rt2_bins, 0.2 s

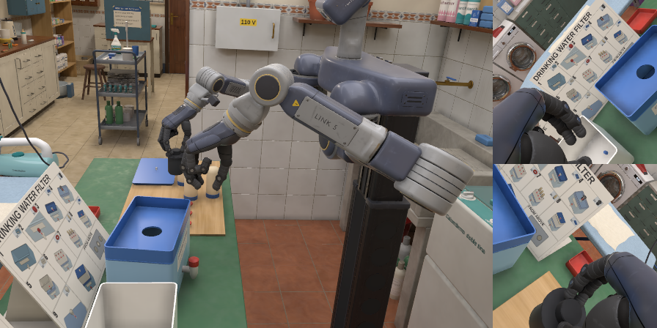R 478 -178 269, 0 0 -100, 93 36 0, 23, tips 15 28 124, 24 66 125, 7 66 125, -10 43 56, -22 42 51. L 389 329 387, 1 0 -100, -94 34 -1, 20, tips 15 -29 124, 24 -65 125, 7 -64 125, -10 -40 66, -21 -39 59. Base. Camera 405 1115 740, -11 -92 -37, -99 9 6

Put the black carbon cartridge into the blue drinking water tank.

0 134 166 129 127 128 129 232 128 128 128 128 128 128 128 128 128 128 128 128 128 128 128 128 128 128 128 128 128 200 128 128 128 128 128 128 128 128 128 128 128 128 128 128 128 128 128 128
